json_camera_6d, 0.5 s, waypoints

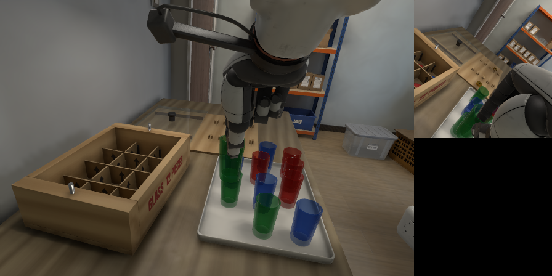R 46 10 424, -6 82 56, 5 -56 83, 0, tips 21 57 176, 23 76 178, 9 62 93, -14 58 83, -30 58 75. Base. Camera 376, 6 -90 -42
{"arm": {"position": [0.046, 0.010, 0.424], "rotation": [-0.997, -0.075, 0.007, 0.048, -0.562, 0.826], "gripper": 0.000, "thumb": [0.021, 0.057, 0.176], "index": [0.023, 0.076, 0.178], "middle": [0.009, 0.062, 0.093], "ring": [-0.014, 0.058, 0.083], "little": [-0.030, 0.058, 0.075]}, "base": [0.000, 0.000, 0.000]}

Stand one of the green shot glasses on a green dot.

{"arm": {"position": [-0.049, -0.030, 0.485], "rotation": [-0.984, 0.006, -0.181, -0.150, -0.588, 0.795], "gripper": 0.000, "thumb": [0.023, 0.070, 0.172], "index": [0.025, 0.063, 0.173], "middle": [0.009, 0.063, 0.090], "ring": [-0.015, 0.061, 0.079], "little": [-0.030, 0.059, 0.073]}, "base": [0.000, 0.000, 0.000]}
